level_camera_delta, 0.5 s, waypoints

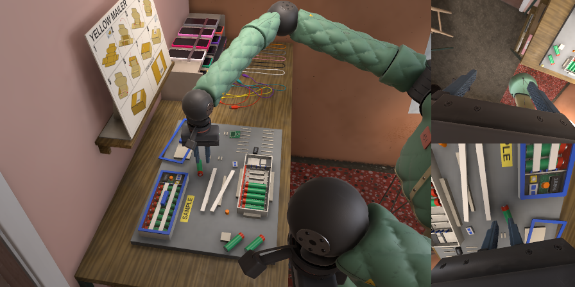R -54 792 812, 3 100 -1, -100 3 3, 21. L 120 540 246, 0 100 0, 4 0 100, 110. Camera 865, -1 67 74, 100 2 0

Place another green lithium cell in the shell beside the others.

R488508505501485503500 L501499500500500500500
